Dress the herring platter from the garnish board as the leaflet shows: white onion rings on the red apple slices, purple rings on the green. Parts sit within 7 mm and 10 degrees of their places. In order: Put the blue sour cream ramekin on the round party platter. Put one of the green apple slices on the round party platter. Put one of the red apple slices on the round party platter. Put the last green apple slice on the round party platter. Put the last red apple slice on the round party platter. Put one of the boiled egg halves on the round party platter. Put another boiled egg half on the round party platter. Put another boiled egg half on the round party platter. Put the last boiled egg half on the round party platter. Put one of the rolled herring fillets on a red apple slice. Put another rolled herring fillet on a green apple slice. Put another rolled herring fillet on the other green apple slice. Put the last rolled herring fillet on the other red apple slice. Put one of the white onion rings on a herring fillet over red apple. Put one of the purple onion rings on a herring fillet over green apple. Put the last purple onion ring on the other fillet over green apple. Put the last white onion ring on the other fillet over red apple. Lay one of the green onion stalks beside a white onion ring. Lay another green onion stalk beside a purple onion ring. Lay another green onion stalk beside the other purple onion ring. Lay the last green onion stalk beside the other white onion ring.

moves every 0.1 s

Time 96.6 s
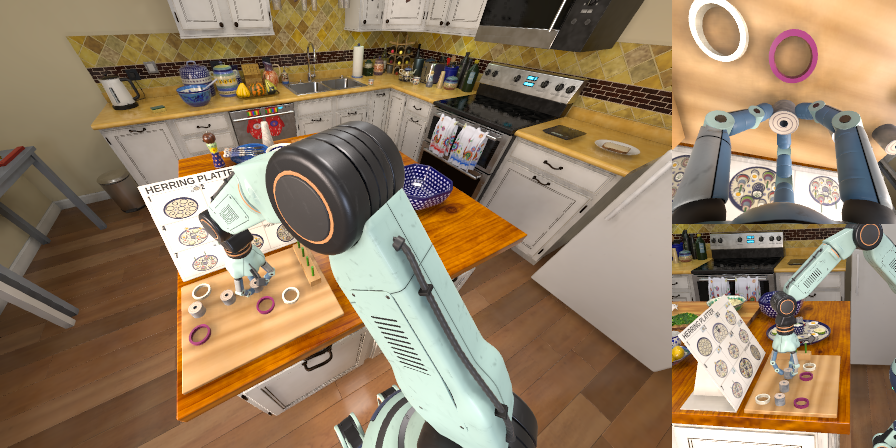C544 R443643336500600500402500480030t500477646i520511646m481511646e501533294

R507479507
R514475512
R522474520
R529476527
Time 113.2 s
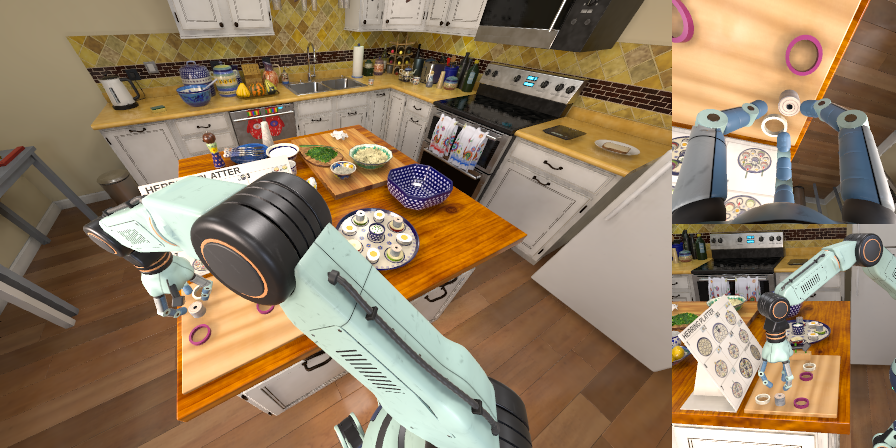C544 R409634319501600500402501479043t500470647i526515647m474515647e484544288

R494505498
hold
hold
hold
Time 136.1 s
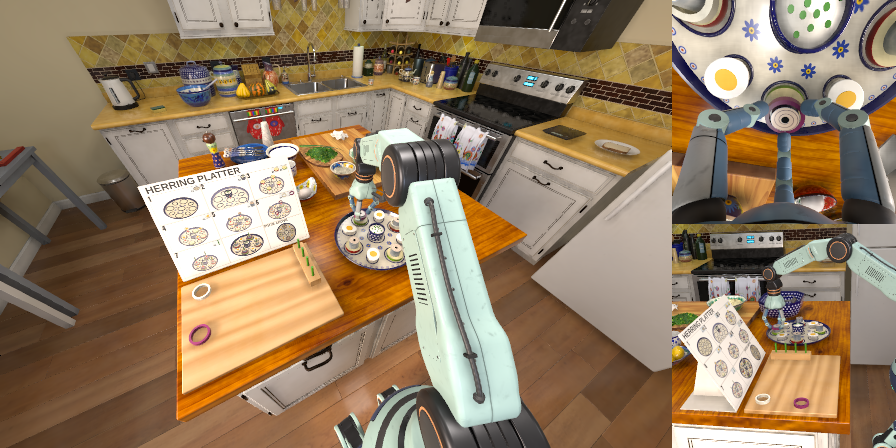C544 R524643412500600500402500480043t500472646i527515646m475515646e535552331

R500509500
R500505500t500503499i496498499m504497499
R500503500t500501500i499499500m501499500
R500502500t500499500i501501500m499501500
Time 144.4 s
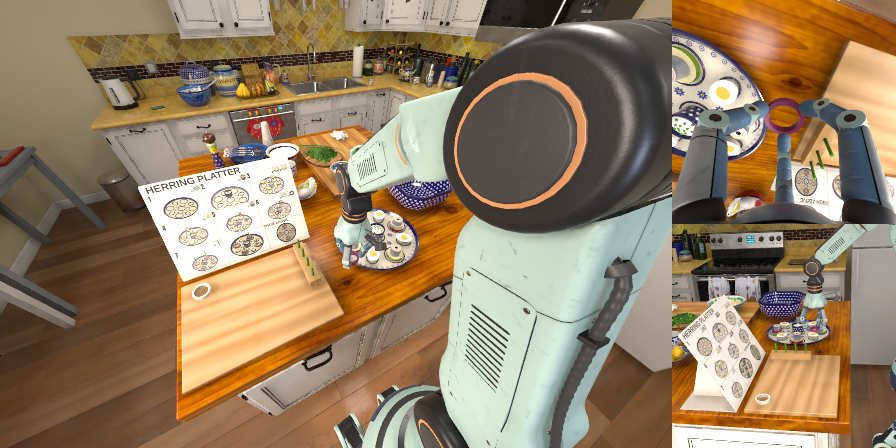C544 R514628351499600500402499480043t500471647i525514647m474515646e535515283

R545501523
R545503523
R546504523
R545506523t500505498i495497498m504496498
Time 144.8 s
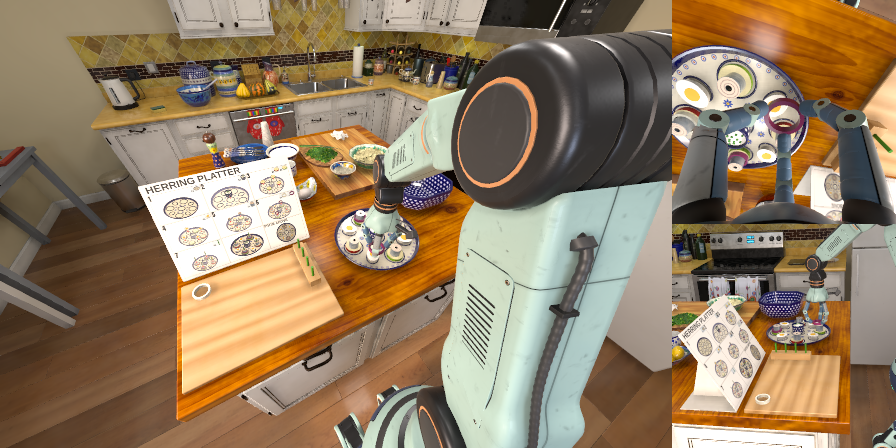C544 R534630361499600500402499480043t500471647i525514647m474515646e539517288

R544509522
R538511519
R529513515
R518514510
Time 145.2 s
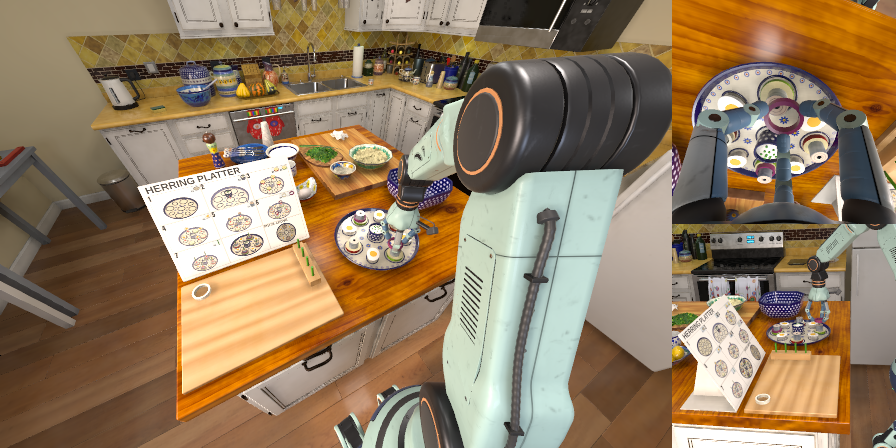C544 R548634367500600500402500480043t500471646i525514646m473515646e543521297

R509512505500500500500
R504507502
hold
hold
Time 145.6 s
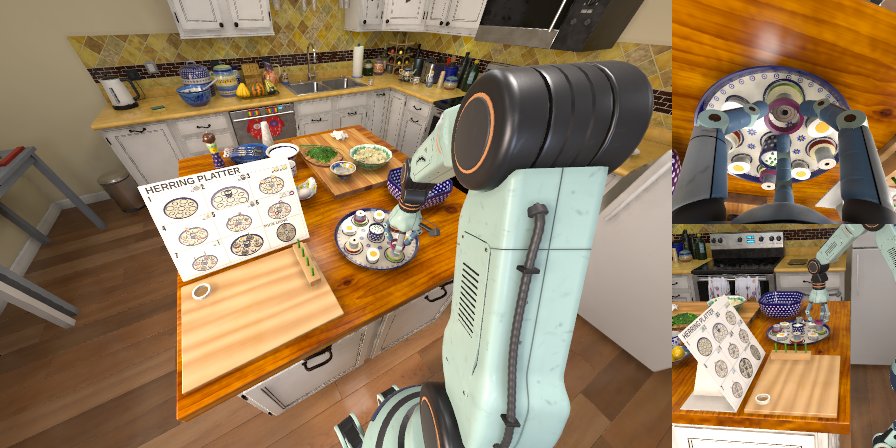C544 R551637369500600500402500480043t500471646i525514646m473515646e544522300

hold
R499503500
R499506500i496496498m505498499
R499511500
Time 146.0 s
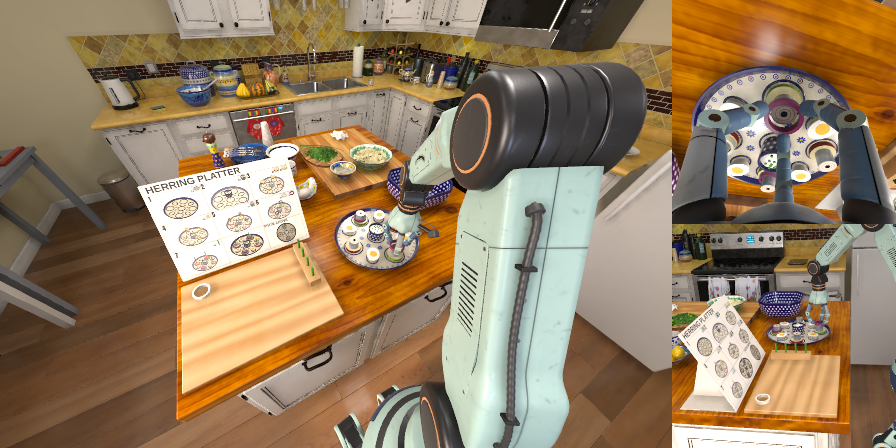C544 R551638369500600500402500480043t500471646i525514646m473515646e544523301

R500514500
R500514500
R500512500
R500509500
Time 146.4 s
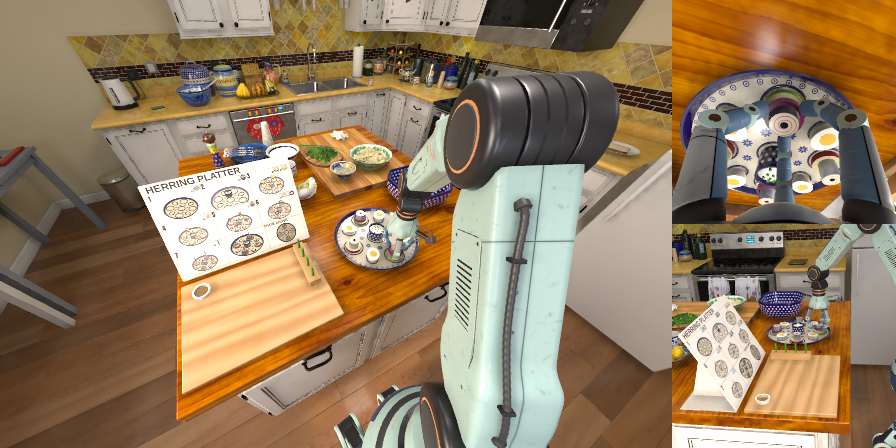C544 R551645369500600500402500480043t500471646i526514646m474515646e544525304

R500506500t500503499i496497499m503497499
R500503500t500501500i499499500m501499500
Rt500499500i501501500m499501500
R500501500t500497500i503502500m497502500
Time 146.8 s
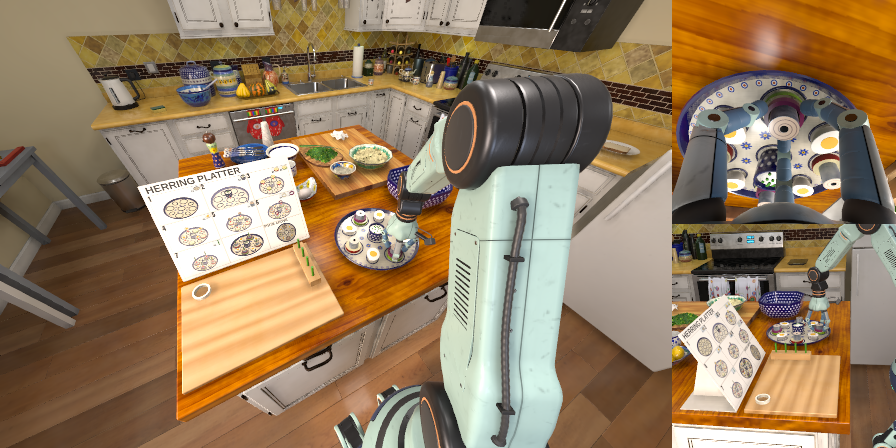C544 R551646369500600500402500480046t500470647i527515646m472516647e544525305

Rt500495500i504502500m496503500
Rt500494500i504503500m496502500
Rt500496500m498501500
R500498500
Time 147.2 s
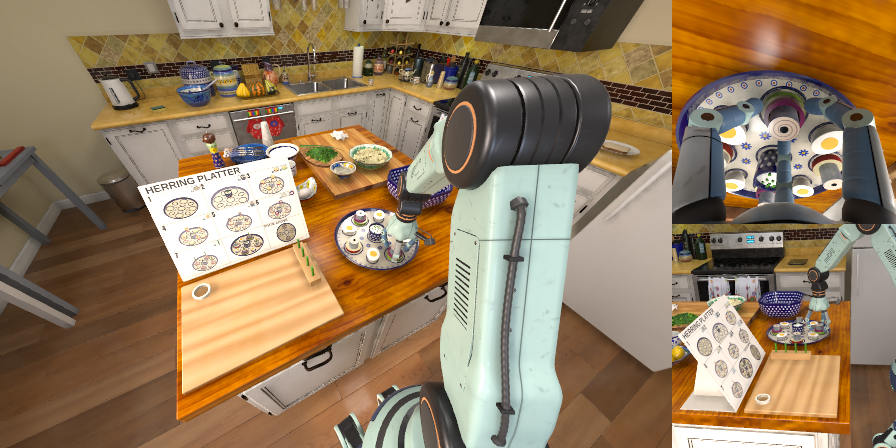C544 R551646369500600500402500480056t500464647i531518647m469518647e544525305

R500492500
R500485500
R498476499
R493469498t500499500i501501500m499500500
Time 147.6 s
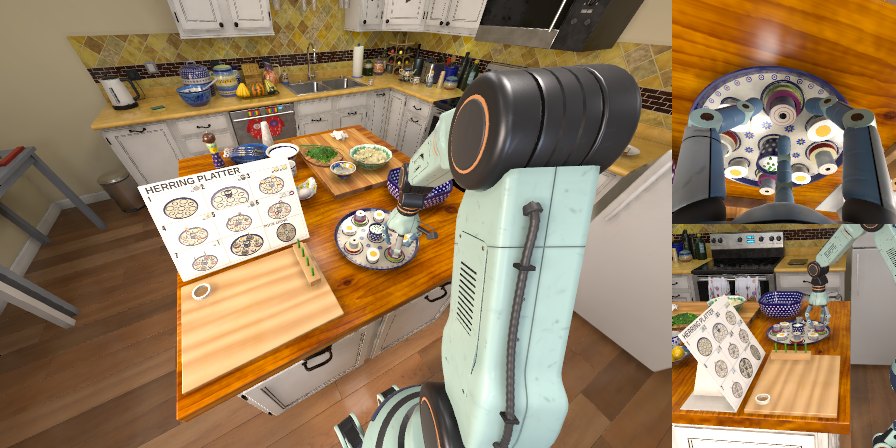C544 R550638369500600500402500480056t500464647i531518647m469518647e544523301

R481466496
R468468493
R459475490
R454481489
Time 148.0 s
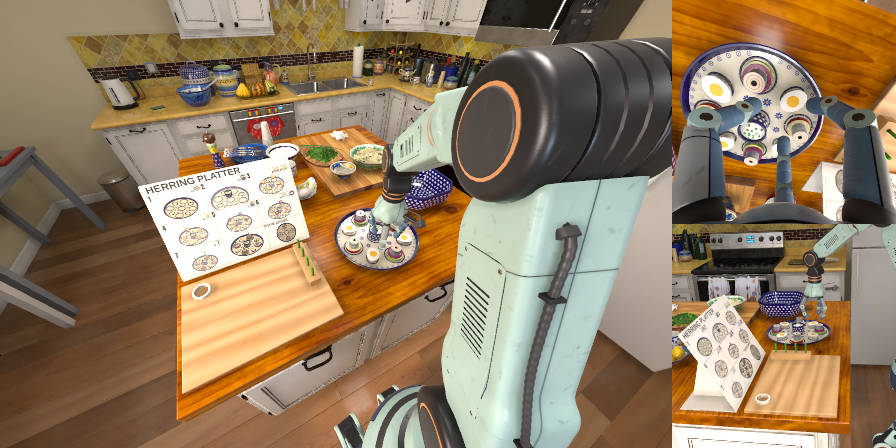C544 R538626366500600500402500480058t500463647i532519647m468518647e540518291

R452486488
R452490488
R451493488
R450494489
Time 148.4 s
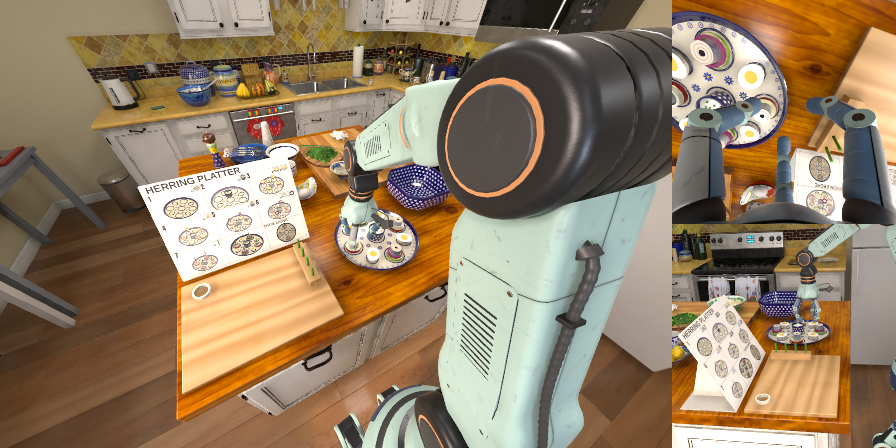C544 R516621360500600500402500480058t500463647i532519647m468518647e536517286

R450496489
R450498488
R451499488500500500500
R450499489
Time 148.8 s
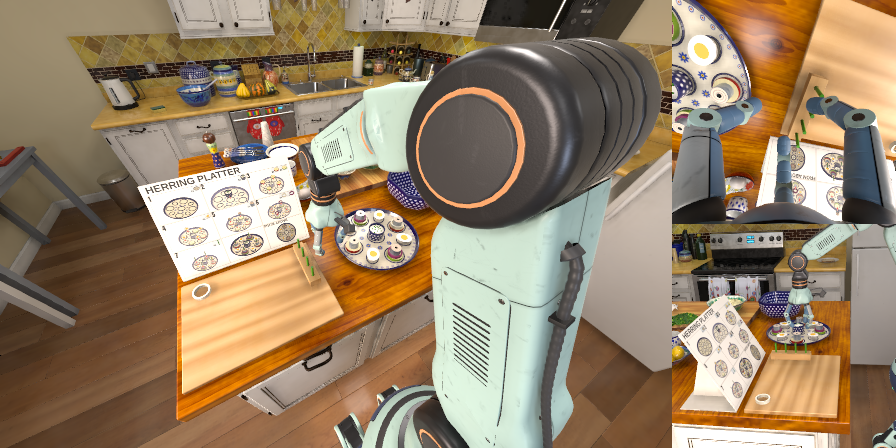C544 R491619354501600500402501480058t500463647i532519647m468518647e530518286

R450501489
R450502488
R451502488
R450503488
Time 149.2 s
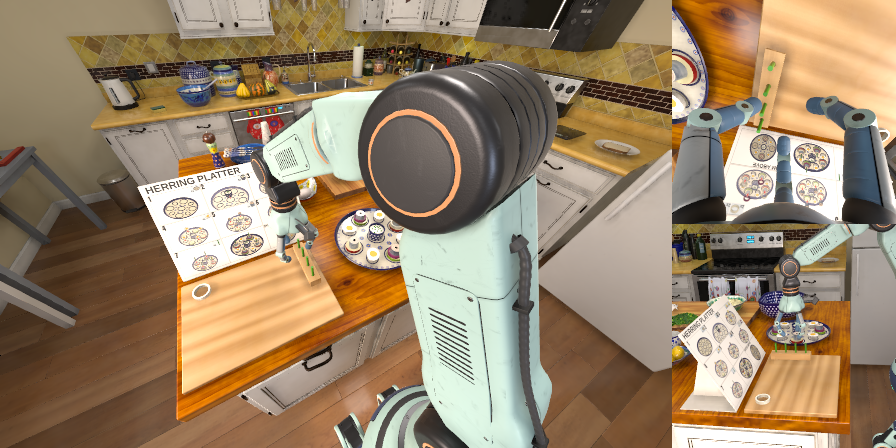C544 R469620349501600500402501480058t500463647i532519647m468518647e522521289

R450504488
R451505489
R450506489
R450507488
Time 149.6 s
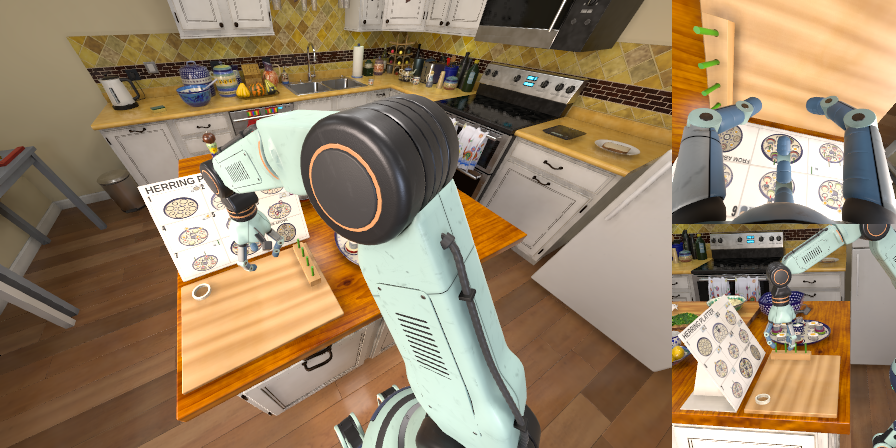C544 R447622343501600500402501480058t500463647i532519647m468518647e510527292

R451508488
R452509488
R451510489
R452511489
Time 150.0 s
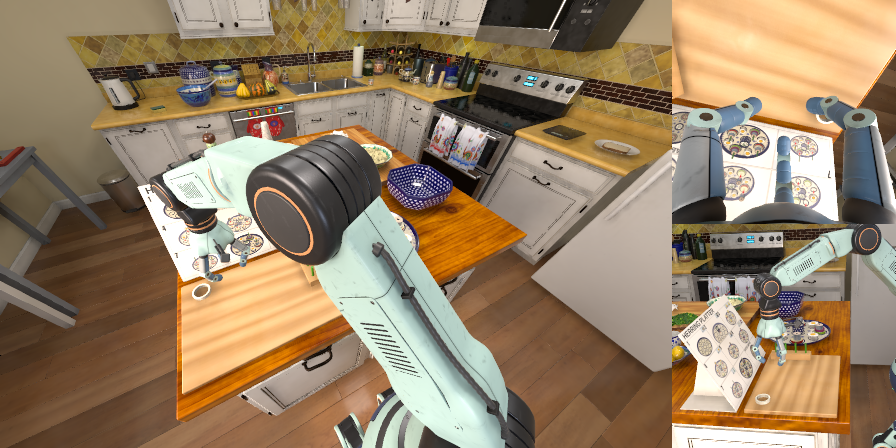C544 R425626338501600500402501480058t500463647i532519647m468518647e496536294

R452514489
R454516489
R461517491
R470517493
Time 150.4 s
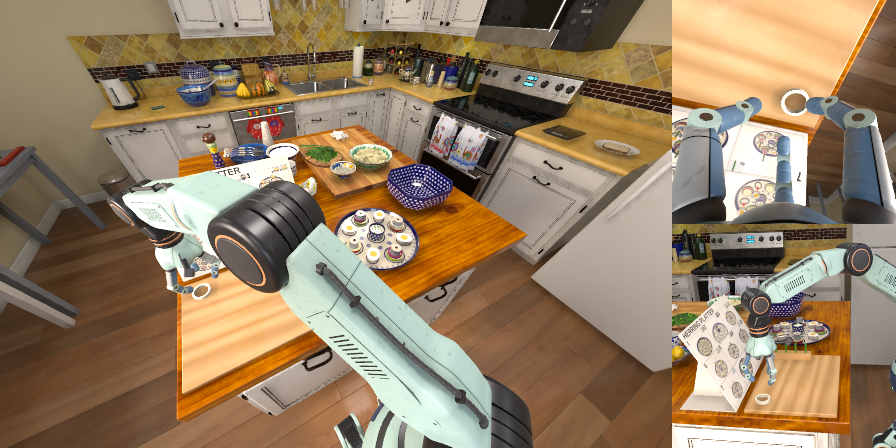C544 R406633334501600499402501480058t500463647i532519647m468518647e482550295

R481516496
R491513498501500501500
R497507499
hold
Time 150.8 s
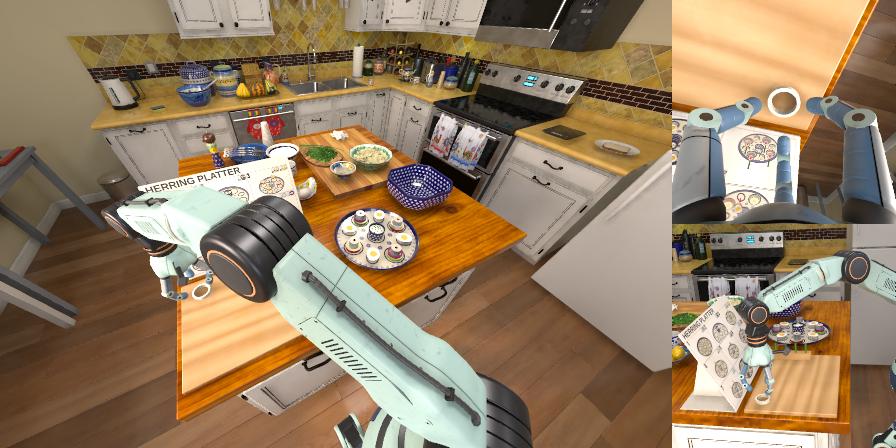C544 R402638333500600500402500480058t500463647i532519647m468518647e478555295

R500500500
hold
R500502500
R500508500
R501516500
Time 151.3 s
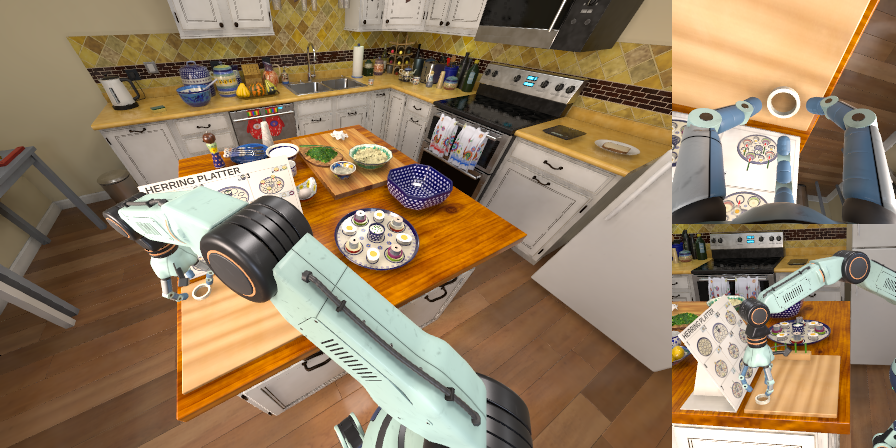C544 R402639333500600500402500480058t500463647i532519647m468518647e478556295

R501519500
R500518500t500506500i495497500m505497500
R500513500t500502500i498499500m502499500
R500508500t500505499i494496499m506497499
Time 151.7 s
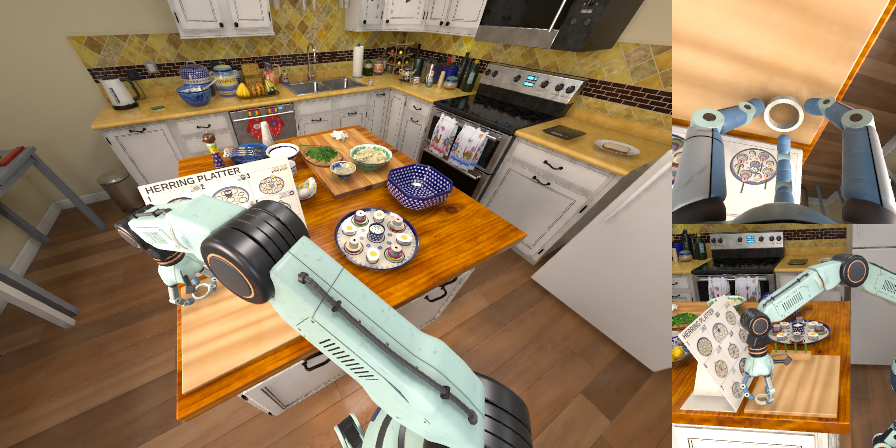C544 R403647333500600500402500480051t500467647i529517647m471517647e477558295

R500504500t500505500i496497500m504498500
Rm504498500
Rt500499500i500500501m504498500
Rt500502499i497498499m503498499
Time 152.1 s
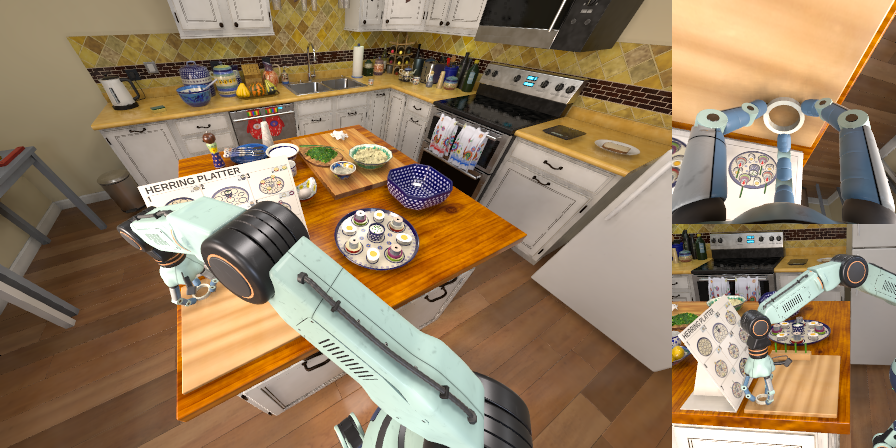C544 R402648333500600500402500480046t500469647i527515647m474515647e477558296

Rt500504499i494497498m505497498
Rt500505499
R501499500i494497498
R503493501
R507487503
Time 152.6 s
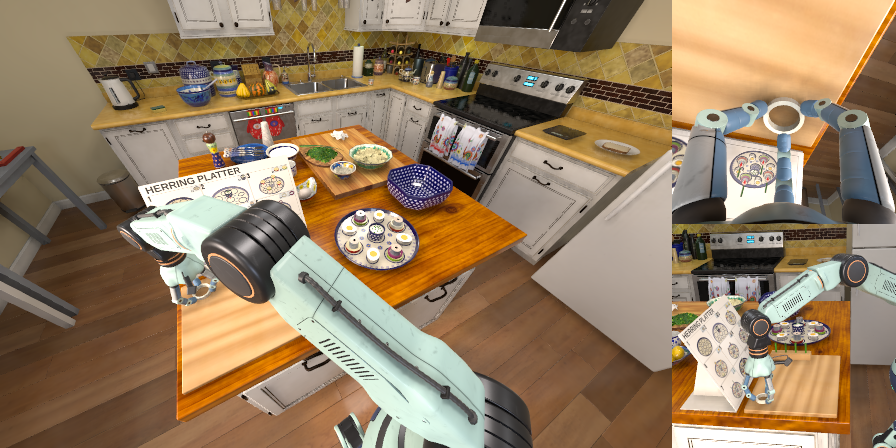C544 R403647333500600500402500480043t500470646i526515646m475515646e477557295

R516482506
R526481510
R536481514
R545482518
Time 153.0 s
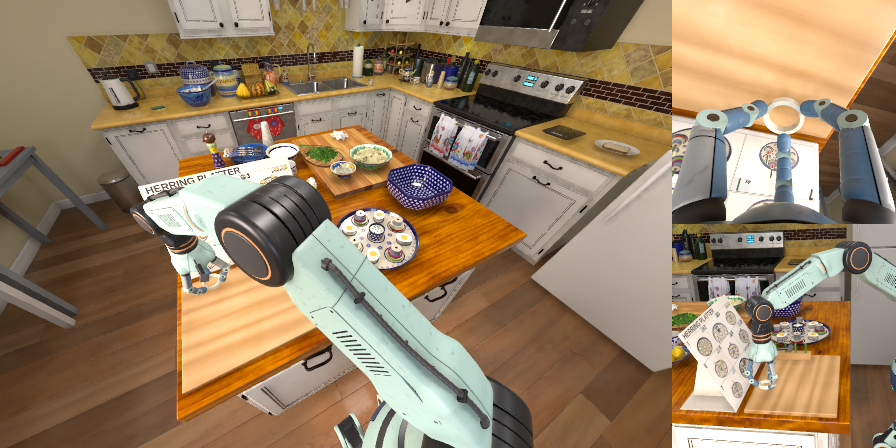C544 R414639337500600500402500480043t500470646i526515646m475515646e486547296

R548485519
R548487519
R548489519
R549491519
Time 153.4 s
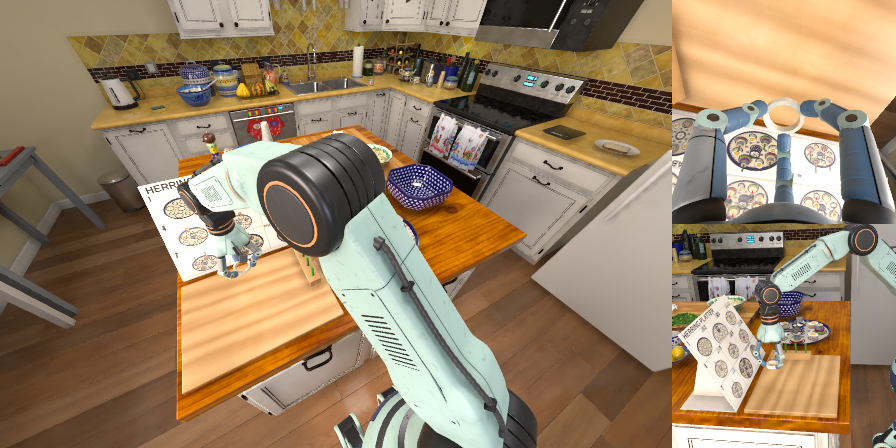C544 R435633346499600501402499480043t500470646i525515646m475515646e500536297

R549492519
R549493519
R549494519
R549495519
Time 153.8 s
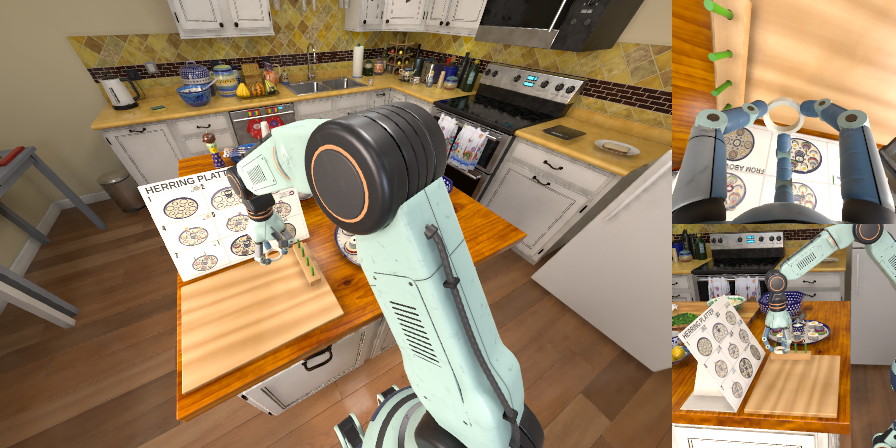C544 R457630354499600501402499480043t500470646i525515646m475515646e511529297

R549496519
R549497519499500499500
R549498520i496496499
R549500520
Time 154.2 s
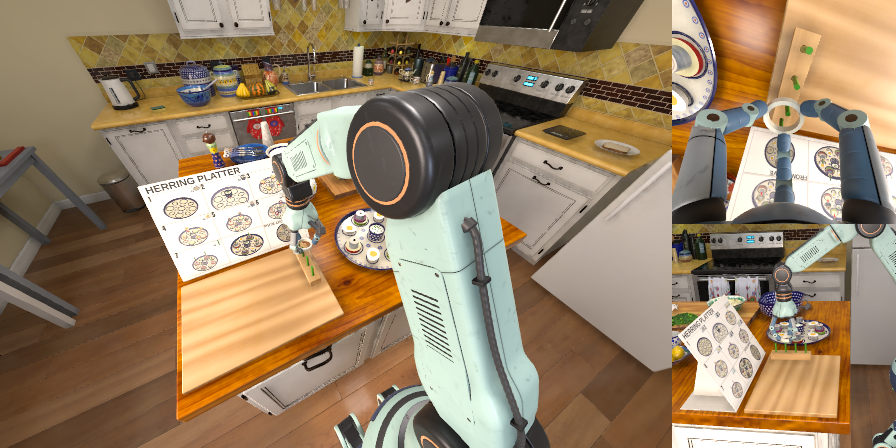C544 R479628363500600499402499480043t500470646i526515646m475515646e521525298

R549501519
R549503519
R549506519
R548508519
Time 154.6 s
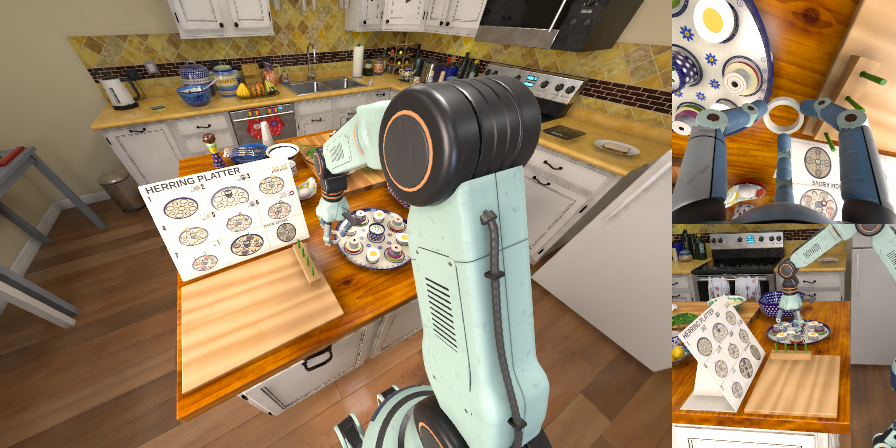C544 R501630371500600500402499480043t500470646i526514646m475515646e528525301

R540511516
R530514512
R518514507
R509513503
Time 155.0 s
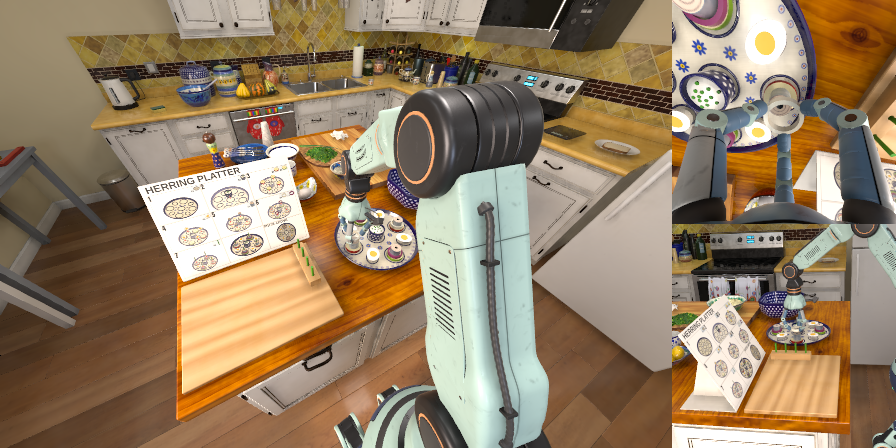C544 R515635377500600500402500480043t500470646i526514646m475515646e532527305

R504508501
hold
hold
Ri495497498m503496499
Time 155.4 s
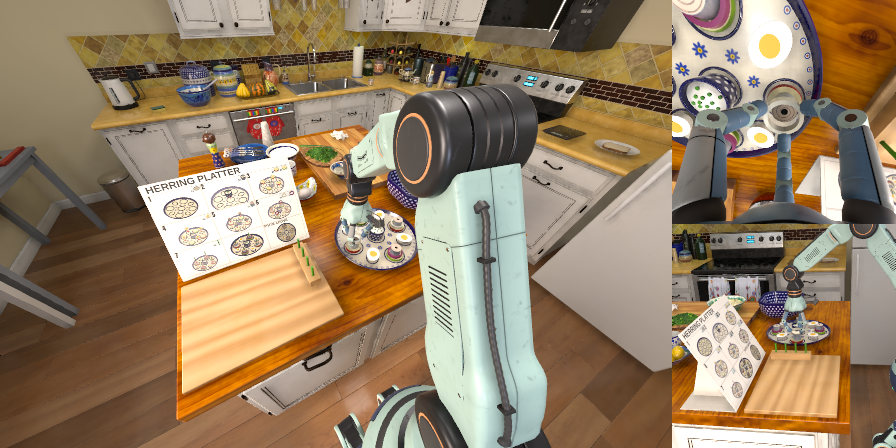C544 R516637377500600500402500480043t500470646i526514646m475515646e532528306

hold
R500502500
R500506500
R499511500
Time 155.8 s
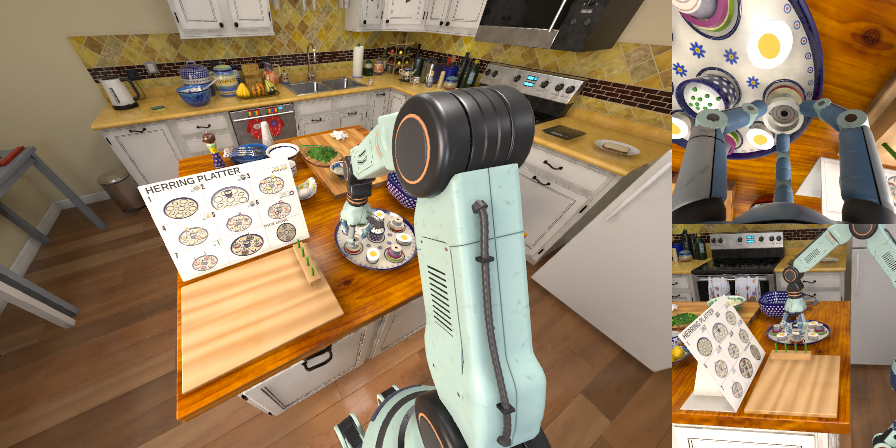C544 R516639377500600500402500480043t500470647i525514646m474514646e532528307

R499514500t500505499m505498499
R500514500
R501512500
R500509500
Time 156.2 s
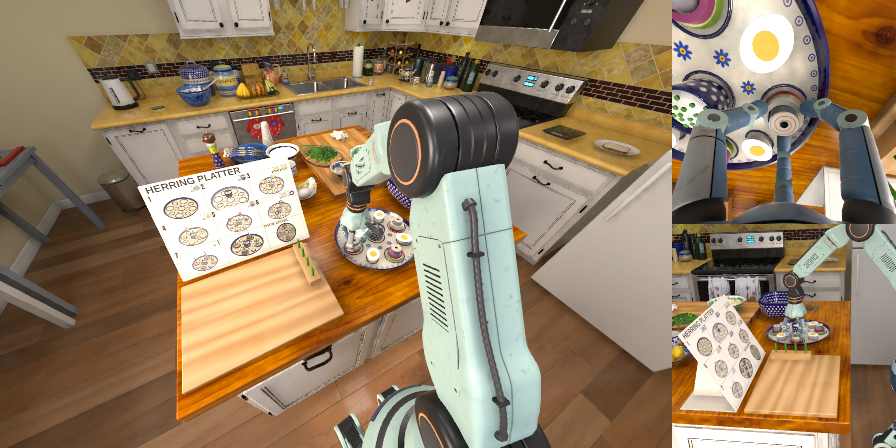C544 R516645377500600500402500480043t500470647i525514646m474514647e531530309

R500506500t500503499i497498499m503498499
Rt500501500i499499500m501499500
R500501500t500499500i501500500m499500500
R500501500t500497500i503502500m497502500
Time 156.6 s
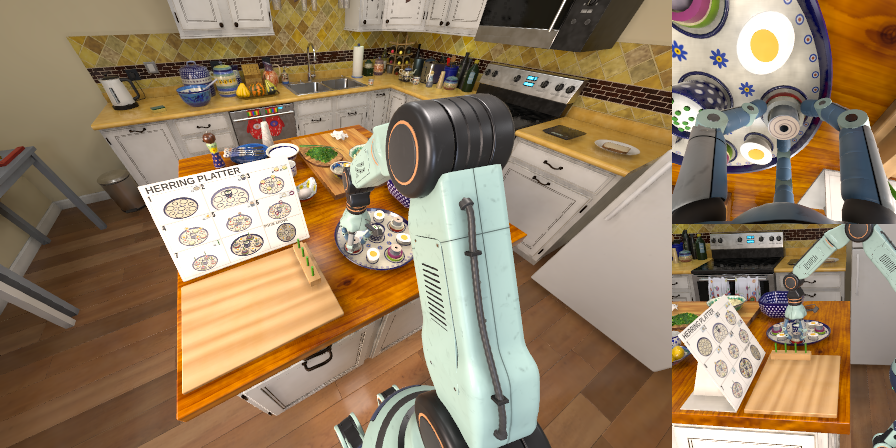C544 R516646377500600500402500480046t500469647i527515646m473515647e531531310

Rt500495500i504502500m495503500
Rt500495500i504503500
Rt500497500
R500499500
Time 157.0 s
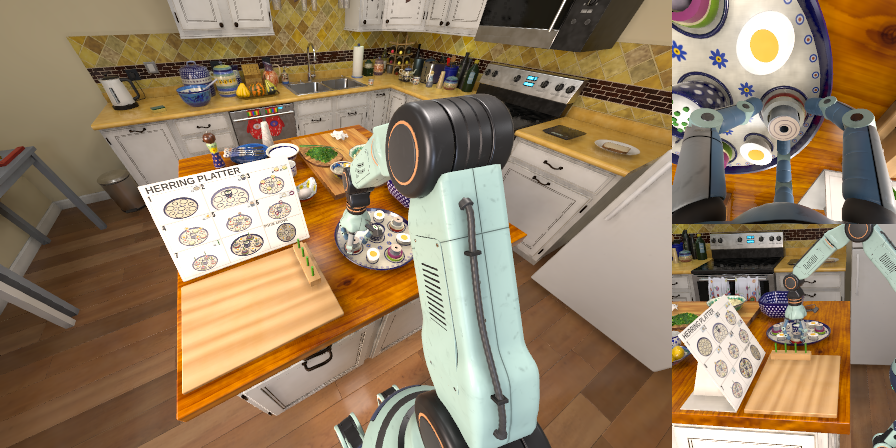C544 R516647377500600500402500480055t500464647i530518646m469517647e531531310

R500493500
R500486500
R498478499
R494473499t500507500i495497500m506497500
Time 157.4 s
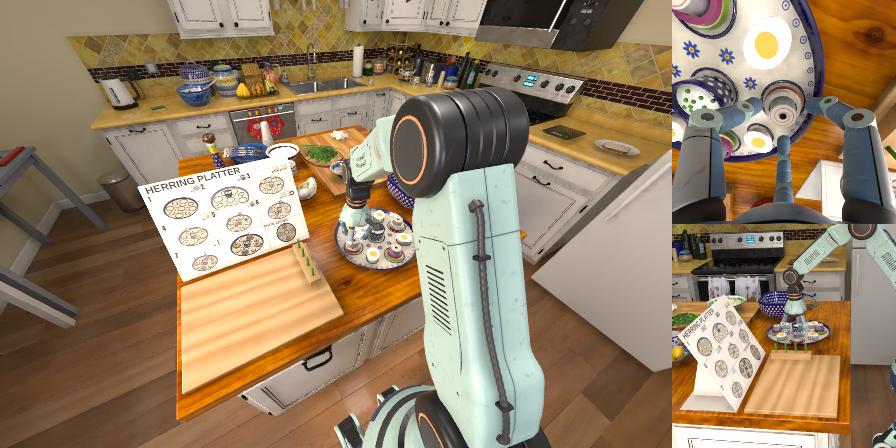C544 R516641377500600500402500480056t500464647i531518646m469518647e531529307

R482471498t500513500i490494500m511494500
R470474495t500513500i490494500m511494500
R461479494t500513500i490494500m511494500
R458484494t500506500m505497500
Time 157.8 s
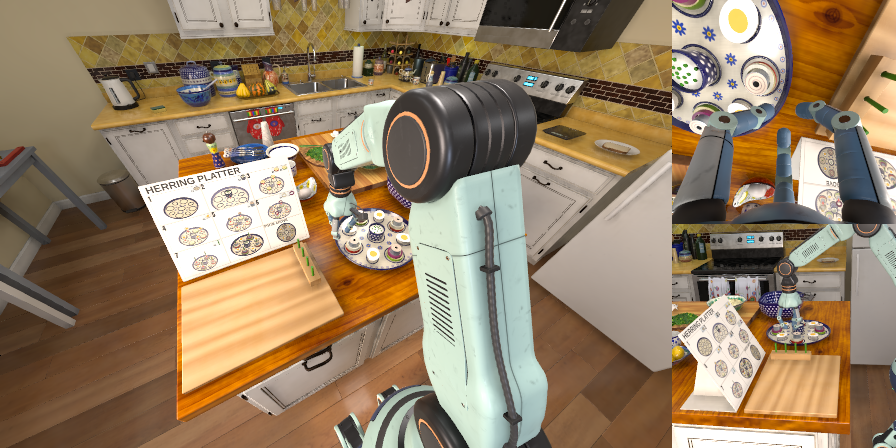C544 R502628375501600500402501480026t500480647i519511647m481511647e529526303

R457488493t500504500m505497500
R457491493t500502499m502499499
R456494493500500501500t500506498i495497498m506497497
R456497493t500501500i498499500m501499500
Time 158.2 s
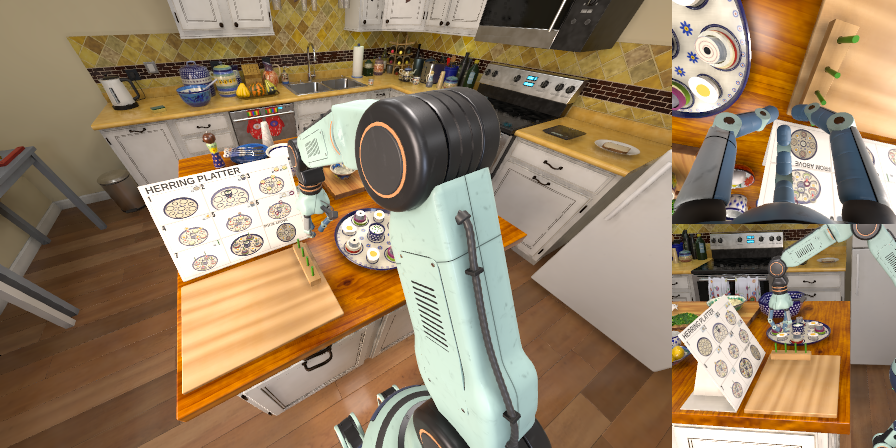C544 R485625372501600500402501480019t500484646i516509646m485508646e522527302

R462501494
R470504495i500500501m499501501
R480506497
R489508498
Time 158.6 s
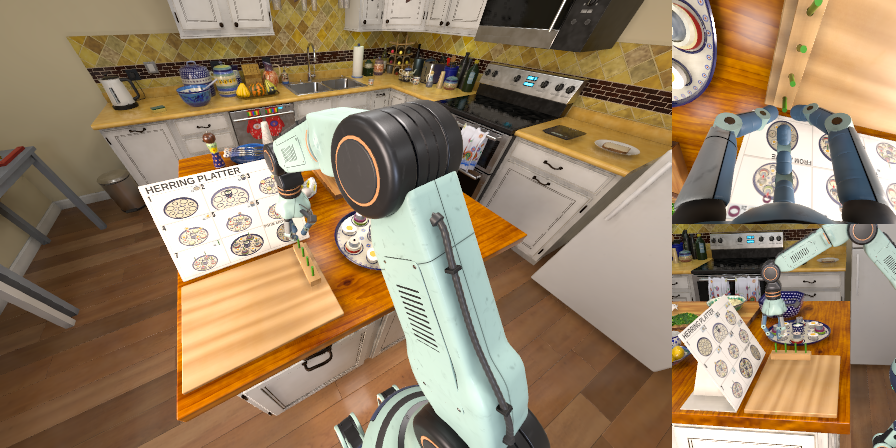C544 R470627370500600500402500480018t500484647i515509647m485509647e516531303

R496505500
R499502500
hold
hold
R501506502
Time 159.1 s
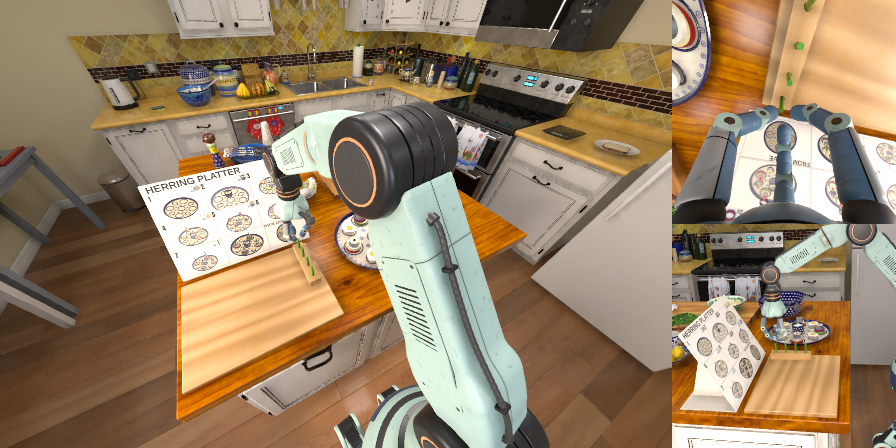C544 R470628370500600500402500480018t500483647i515509647m485509647e515531304

R501513503
R500517502
R500517501t500505500i496497500m504497500
R500513500
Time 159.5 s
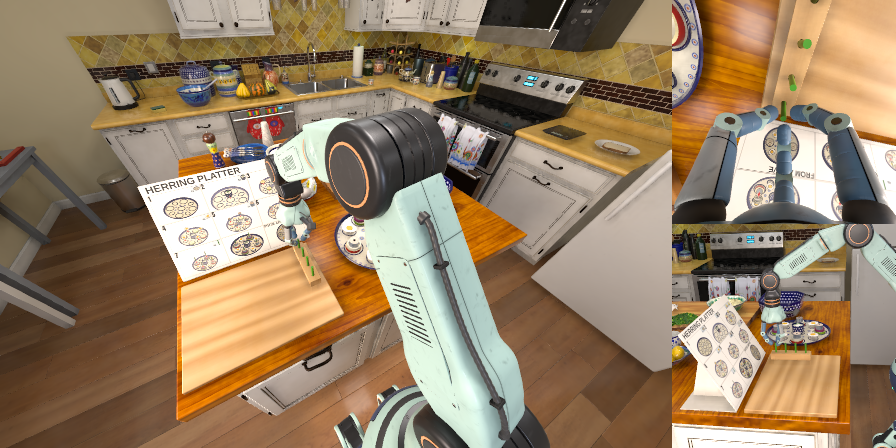C544 R470634371500600500402500480016t500485647i514508647m486508647e514533306

R500509500t500506500i495497500m504497500
R500504500t500506500i495497500m505498500
Rt500506500i495498500m505498500
Rt500502500i499500500m503499500
